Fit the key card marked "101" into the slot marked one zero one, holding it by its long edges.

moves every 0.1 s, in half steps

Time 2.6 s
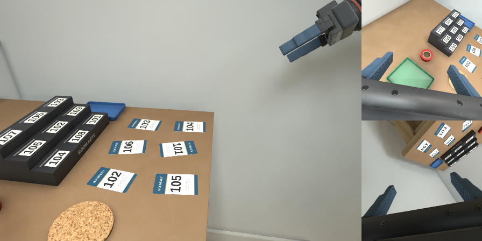C530 R559535381424562521449465421110e725510356 L416534281469562572593504537110e443480117

R502498498500500500460 L502498498
R494500496496502500460
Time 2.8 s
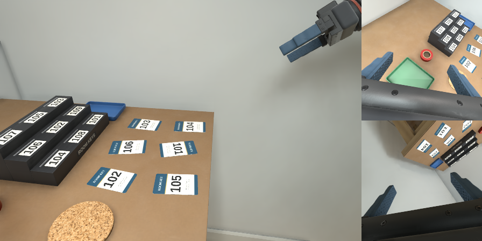C530 R559535381424562521449465421110e726509356 L417534281469562572593504537110e443480117

R482504493490506501460
R469510488482514501500
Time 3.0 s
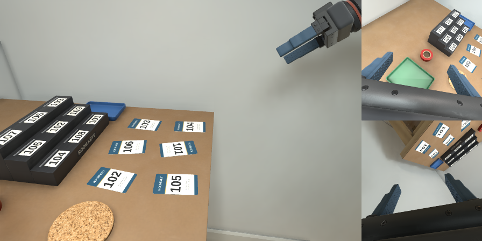C530 R556536381425563521447461425078e723512357 L417534281469562572593504537110e443480117

R457514483474518500477
R449516481470520500500e418592495
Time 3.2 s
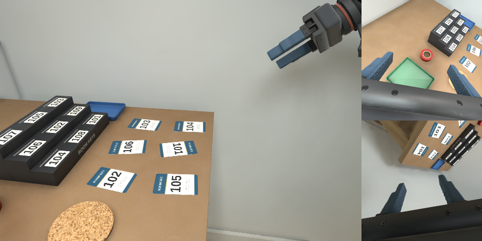C530 R551538379426565519442454433066e717521357 L417534281469562572593504537110e443481117

R449516481470522498500e414592490 L502496500
R451516479468524498500e413586488
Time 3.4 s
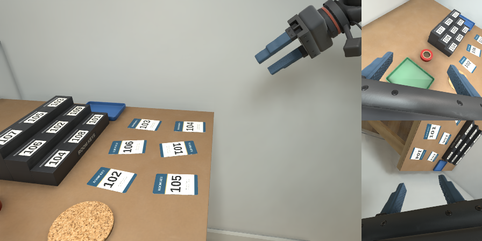C530 R545540377429568518436447445066e708531355 L417534282469562572593504537110e443481117

R455516481470522500500e419576485
R455518481470524500500
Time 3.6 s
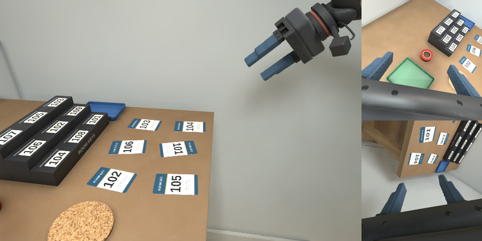C530 R540542375430570516431441457066e700539353 L417534281469562572593504537110e443480117

R455518483472524498500
R459518483472524498500
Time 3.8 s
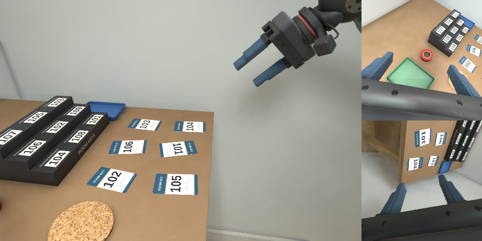C530 R534544373432572515428438470066e691546351 L416534281469562572593504537110e443480117

R461518485472524498500
R461516485472524498500e420554475
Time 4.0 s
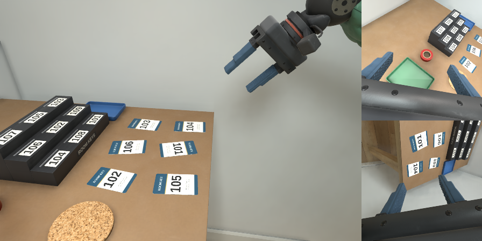C530 R530547371434574513425436484066e684551349 L416534281469562572593504537110e443481117

R463516486472526496500e422550471
R465518486472526496500e426542473
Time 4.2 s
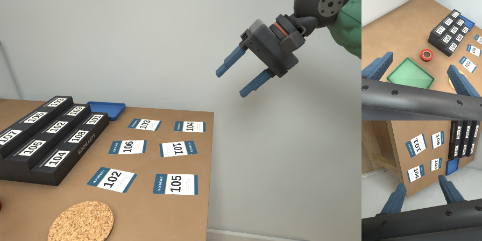C530 R525549369436576511423436499066e676557345 L416534281469562572593504537110e443480117

R467518486472526496500e428540471
R469518488474526496500
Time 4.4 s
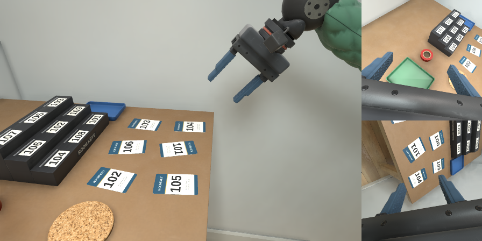C530 R522551368438578509423438513066e669561342 L416534281469562572593504537110e443480117

R471518488474526496500
R471518490474528496500
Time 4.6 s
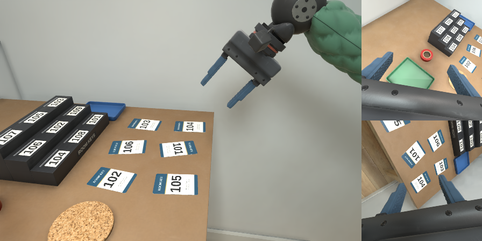C530 R518553367441580507424441527066e662565339 L416534281469562572593504537110e443480117

R473518490476528496500
R475518490476528494500
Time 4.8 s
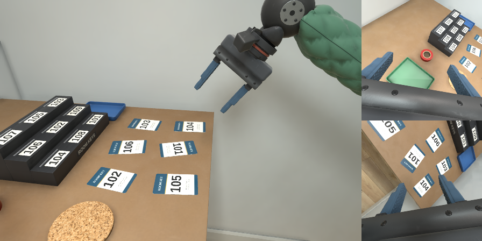C530 R515556366443582506426446540066e656568335 L416534281469562572593504537110e443480117

R475516490476528494500e434526466
R476516492476528494500
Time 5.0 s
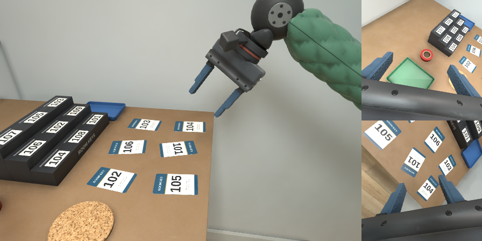C530 R512558365445584504430452553066e650570331 L416534281469562572593504537110e443480117

R479518491476528494500
R480520493476528494500
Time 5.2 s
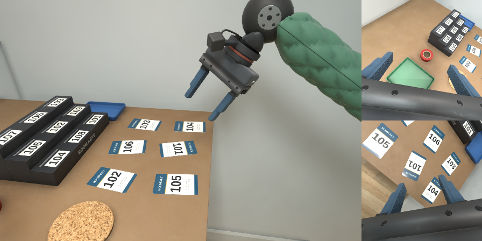C530 R509560364448585502436459564066e644573328 L416534281469562572593504537110e443480117

R483518491478530495500
R482518493478530493500
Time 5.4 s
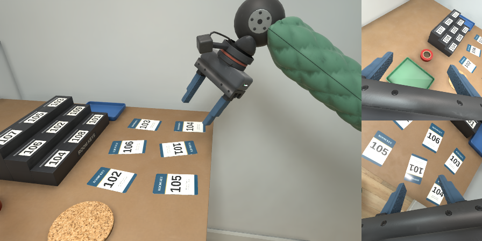C530 R507562363450586501443466575066e639574324 L416534281469562572593504537110e443480117

R484518493478530493500e442512464
R486516495478530493500e444512464
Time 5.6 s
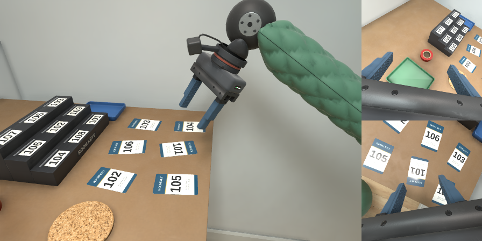C530 R505565362452588499451474583066e634576320 L416534281469562572593504537110e443480117

R488518495478530493500e448510466
R488518495481530491500e452506469
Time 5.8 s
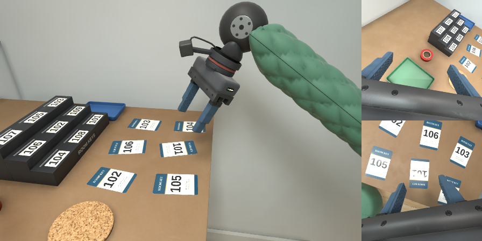C530 R503567362455589497460483590066e629577316 L416534281469562572593504537110e443481117

R490518495481532491500e452504469
R492516495482528493500e456504471
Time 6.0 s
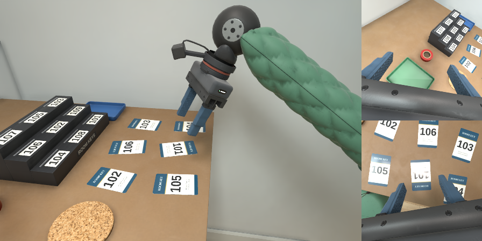C530 R502569361458590496471491595066e624578312 L416534281469562572593504537110e443480117

R496514498486524493500
R496510498488520493500
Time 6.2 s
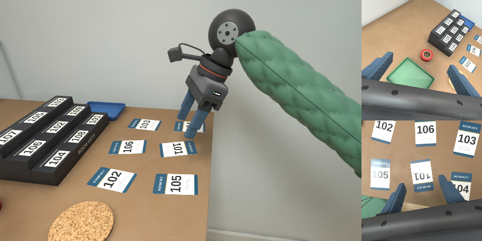C530 R501571361460591495479496598066e621578309 L416534281469562572593504537110e443481117

R498508500492514495500
R500504500494508498500
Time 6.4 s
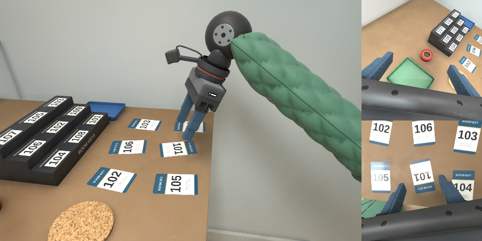C530 R501572361461592494482499598066e619579307 L416534281469562572593504537110e443481117

hold
hold
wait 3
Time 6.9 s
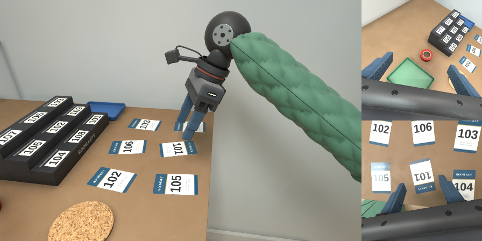C530 R501572361461592493484500599066e618579307 L416534281469562572593504537110e443481117

R506496498
hold
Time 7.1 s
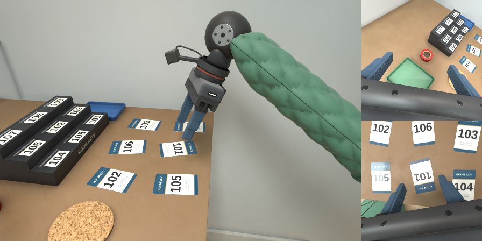C530 R501572361461592493484500599066e619579307 L416534281469562572593504537110e443481117

R504496500
hold
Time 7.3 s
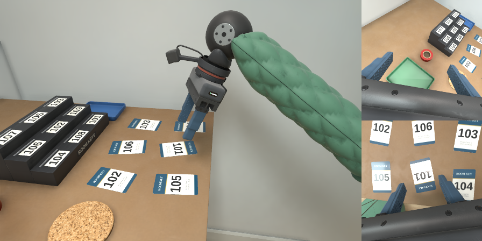C530 R501572361461592493484500599066e619579307 L416534281469562572593504537110e443481117

hold
R494512500
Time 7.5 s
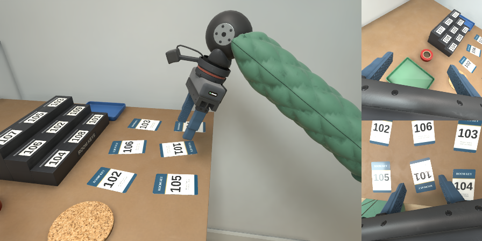C530 R501572361461592493484500599066e619579307 L416534281469562572593504537110e443481117

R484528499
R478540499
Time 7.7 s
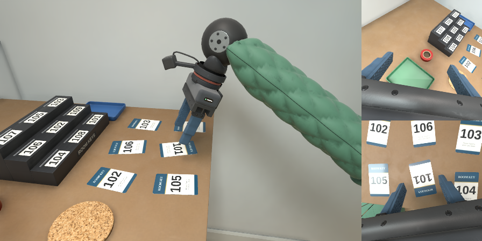C530 R499576361461592493483500599066e618579306 L416534281469562572593504537110e443481117

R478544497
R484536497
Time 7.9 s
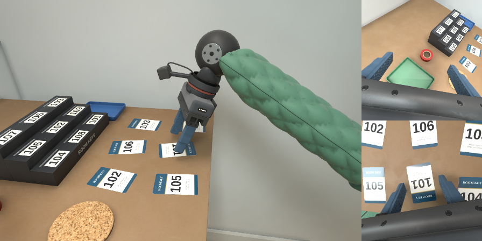C530 R496580360461592493483500599066e618579306 L416534281469562572593504537110e443481117

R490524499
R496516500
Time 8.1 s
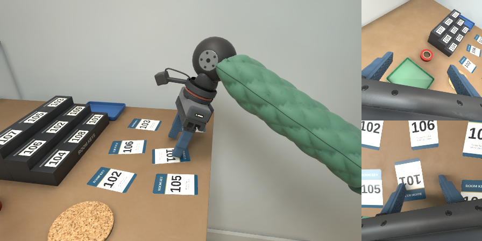C530 R495584360461592493484500599066e618579305 L416534281469562572593504537110e443481117

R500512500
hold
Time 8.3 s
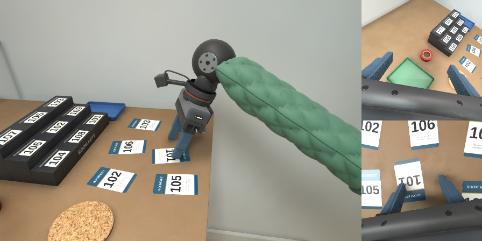C530 R495584360461592493483500599066e618579305 L417534281469562572593504537110e443481117

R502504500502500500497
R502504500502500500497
